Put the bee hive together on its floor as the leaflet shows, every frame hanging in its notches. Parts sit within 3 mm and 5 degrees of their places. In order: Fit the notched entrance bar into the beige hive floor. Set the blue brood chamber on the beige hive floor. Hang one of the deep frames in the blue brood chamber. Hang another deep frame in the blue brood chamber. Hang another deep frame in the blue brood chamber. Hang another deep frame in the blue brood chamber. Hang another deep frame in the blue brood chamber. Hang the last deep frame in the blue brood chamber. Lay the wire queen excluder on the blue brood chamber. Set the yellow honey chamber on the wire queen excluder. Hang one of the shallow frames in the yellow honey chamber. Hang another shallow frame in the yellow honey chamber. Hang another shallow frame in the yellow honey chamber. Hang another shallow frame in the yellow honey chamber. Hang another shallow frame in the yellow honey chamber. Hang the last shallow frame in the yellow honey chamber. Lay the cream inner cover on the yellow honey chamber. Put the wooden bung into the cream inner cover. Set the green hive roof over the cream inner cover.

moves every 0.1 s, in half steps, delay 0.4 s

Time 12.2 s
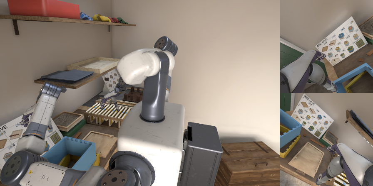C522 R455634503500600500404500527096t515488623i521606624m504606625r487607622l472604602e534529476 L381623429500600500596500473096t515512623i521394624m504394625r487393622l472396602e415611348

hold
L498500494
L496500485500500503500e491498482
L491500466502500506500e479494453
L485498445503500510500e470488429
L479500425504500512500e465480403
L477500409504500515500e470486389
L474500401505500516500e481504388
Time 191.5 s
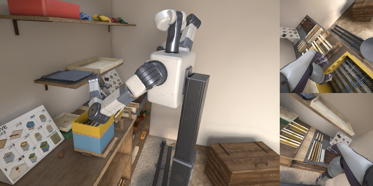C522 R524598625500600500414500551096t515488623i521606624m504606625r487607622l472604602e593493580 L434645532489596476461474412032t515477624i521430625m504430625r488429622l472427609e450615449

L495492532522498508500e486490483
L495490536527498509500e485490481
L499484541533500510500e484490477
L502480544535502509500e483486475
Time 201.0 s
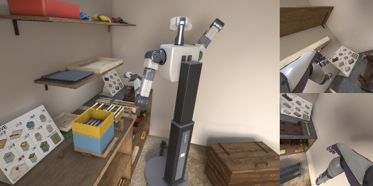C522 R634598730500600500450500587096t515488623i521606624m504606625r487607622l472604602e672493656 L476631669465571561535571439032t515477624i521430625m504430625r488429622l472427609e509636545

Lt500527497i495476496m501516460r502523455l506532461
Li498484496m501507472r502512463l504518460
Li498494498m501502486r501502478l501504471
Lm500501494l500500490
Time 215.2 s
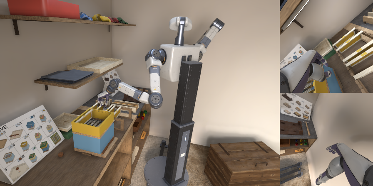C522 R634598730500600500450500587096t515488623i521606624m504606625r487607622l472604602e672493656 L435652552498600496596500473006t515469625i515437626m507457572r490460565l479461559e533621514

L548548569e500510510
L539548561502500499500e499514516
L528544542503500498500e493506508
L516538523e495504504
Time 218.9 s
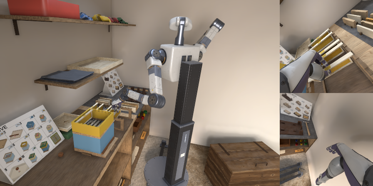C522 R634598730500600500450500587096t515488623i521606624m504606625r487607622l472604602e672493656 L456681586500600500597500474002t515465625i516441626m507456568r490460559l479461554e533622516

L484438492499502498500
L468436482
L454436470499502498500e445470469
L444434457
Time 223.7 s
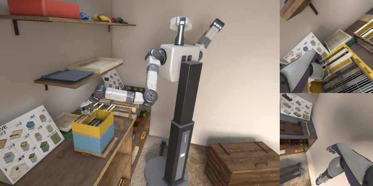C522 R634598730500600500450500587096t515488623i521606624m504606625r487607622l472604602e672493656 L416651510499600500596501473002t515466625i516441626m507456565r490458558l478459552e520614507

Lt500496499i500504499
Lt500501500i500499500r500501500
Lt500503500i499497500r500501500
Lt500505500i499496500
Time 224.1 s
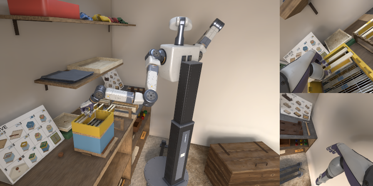C522 R634598730500600500450500587096t515488623i521606624m504606625r487607622l472604602e672493656 L416652510499600500596501473002t515466625i516441626m507456565r490458558l478459552e520614507

Li499495499m500500502r500500502l500501502
Lt500502499i500498499m500499504r500501504l501502503
Lt500499499m500500505l501502506
Li500501500
Lr500500502
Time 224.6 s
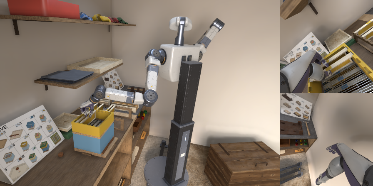C522 R634598730500600500450500587096t515488623i521606624m504606625r487607622l472604602e672493656 L416652510499600500596501473007t515469625i515438626m507456565r490459558l478459552e520614507

Lt500499500m499500502r500500502l500500502
Lr500500502
Lm500500502r500500502
Lm500500502r500500502
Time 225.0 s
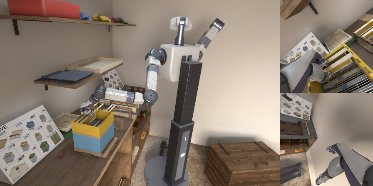C522 R634598730500600500450500587096t515488623i521606624m504606625r487607622l472604602e672493656 L416652510499600500596501473008t515470624i515437626m507456569r490460562l479461557e520614507

L500492500m500500502r500500502
L500482500m500500502
L501470504
L503462513
L513464536
L521474562
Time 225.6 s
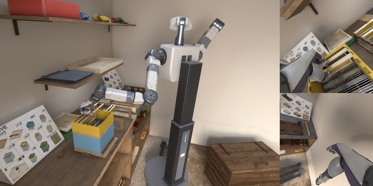C522 R634598730500600500450500587096t515488623i521606624m504606625r487607622l472604602e672493656 L416651510499600500596501473007t515469624i515437626m506456573r490460565l479461559e520614507

L528490582
L530506593
L531518598
L532524597500500497500
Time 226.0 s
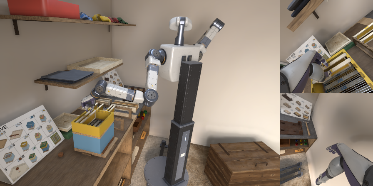C522 R634597730500600500450500587096t515488623i521606624m504606625r487607622l472604602e672493656 L418643515499600500596501473007t515469624i515437626m506456574r490460566l479461559e520612505

L531528595
L531532595
L531534592
L531536592
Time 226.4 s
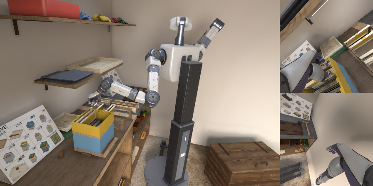C522 R634598730500600500450500587096t515488623i521606624m504606625r487607622l472604602e672493656 L424645535499600500596501473007t515469624i515437626m506456574r490460566l479461559e524617509

L531538592e511522530
L530540591e504510515
L530544588e496506508
L530546588e495512516
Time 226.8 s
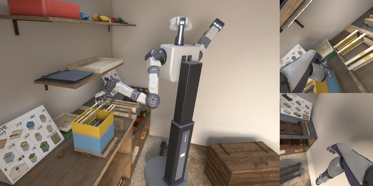C522 R634598730500600500450500587096t515488623i521606624m504606625r487607622l472604602e672493656 L431652555500600500596500474007t515469624i515437626m506456574r490460566l479461559e527624517

L528550582e491512517
L524552573e492510519
L518548552e488504507
L510540533e492502503
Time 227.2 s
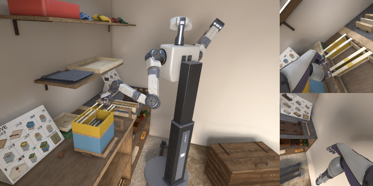C522 R634598730500600500450500587096t515488623i521606624m504606625r487607622l472604602e672493656 L437661575500600500596500474007t515469624i515437626m506456574r490460566l479461559e528627522

L505532514e500502503
L502524503
L502514499
L500504500
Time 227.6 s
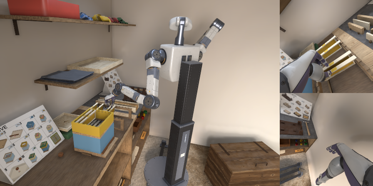C522 R634598730500600500450500587096t515488623i521606624m504606625r487607622l472604602e672493656 L442671589500600500596500473007t515469624i515437626m506456574r490460566l479461559e526629525

hold
hold
L499506498
L498514497
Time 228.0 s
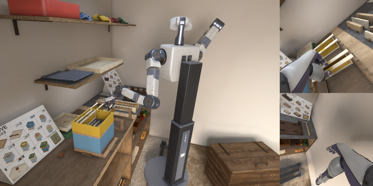C522 R634598730500600500450500587096t515488623i521606624m504606625r487607622l472604602e672493656 L442676590500600500596500473007t515469624i515437626m506456574r490460566l479461559e526630526

L499518498
L500518500
L500516500
L500514500
hold
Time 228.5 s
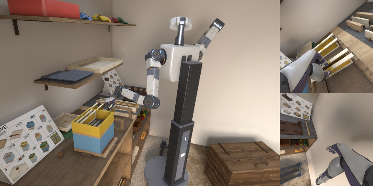C522 R634598730500600500450500587096t515488623i521606624m504606625r487607622l472604602e672493656 L442678589500600500596500473007t515469624i515437626m506456574r490460566l479461559e526630526

L500504500i500499500
hold
Lt500495500i501504500
Li500504500
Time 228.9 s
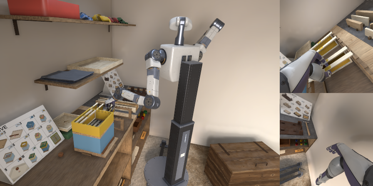C522 R635598730500600500450500587096t515488623i521606624m504606625r487607622l472604602e672493656 L442681590500600500596500473006t515469624i515439625m506456574r490460566l479461559e527630527

Lt500495500i500504500
Lt500497499i500502499
Lt501493498i501506498m500501498r500500498l500500499
Lt501492497i501507497m500500497r500500497l501500497
Li501508498
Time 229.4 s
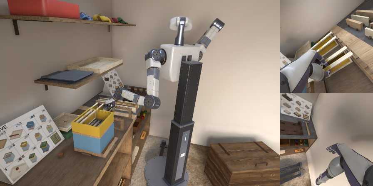C522 R634598730500600500450500587096t515488623i521606624m504606625r487607622l472604602e672493656 L442681589500600500596500473004t515467625i516441626m506456574r490460566l479461559e527630527

Lm500500497r500500497
Lm500500497r500500497l501500498
Lt500492498m500500497l500500498
Lm500500497r500500497l500500498
L500494500
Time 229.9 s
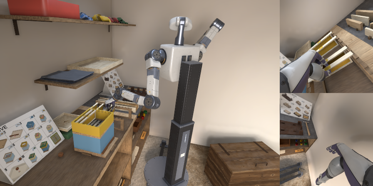C522 R634598730500600500450500587096t515488623i521606624m504606625r487607622l472604602e672493656 L442681589500600500596500473002t515466624i516441625m507456571r490460563l479461557e527630527

L500484500t501492498m500500497r500499498l500499498
L500464500
L500444500
L498428497m500500499r500499499l500499499
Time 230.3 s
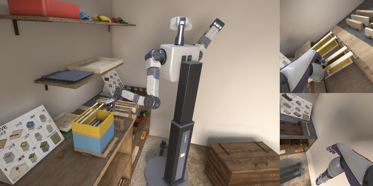C522 R634598730500600500450500587096t515488623i521606624m504606625r487607622l472604602e672493656 L442681590500600500596500473002t515466624i516441626m507456568r490460560l479461554e527630527

L497422492
L491418479
L485414464498502501500
L478414449500502503500
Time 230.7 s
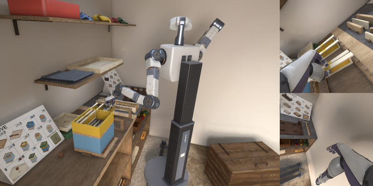C522 R634598730500600500450500587096t515488623i521606624m504606625r487607622l472604602e672493656 L442672589500600500596500473002t515466624i516441626m507456565r490459558l479460553e526630526

L472418435500502503500
L469424425
L470432419498502501500
L472442412
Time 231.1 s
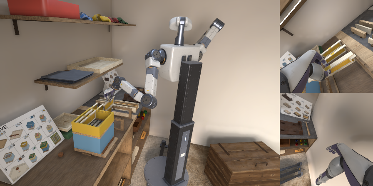C522 R634598730500600500450500587096t515488623i521606624m504606625r487607622l472604602e672493656 L439653584499600500596501473002t515466624i516441626m507456565r490459558l478459552e521626521

L472452405500500503500
L473464400
L476474394
L478484393
